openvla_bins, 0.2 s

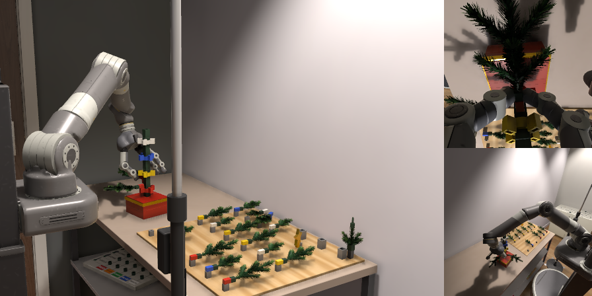R -328 105 2036, 25 97 -3, 80 -19 57, 6, tips 0 -15 175, 30 94 176, 0 14 177, -30 94 176. Base. Camera 1436, 1 -98 -21

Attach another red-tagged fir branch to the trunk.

129 132 129 127 130 127 0 128 128 128 128 128 128 128 128 128 128 128 128 128 128 128
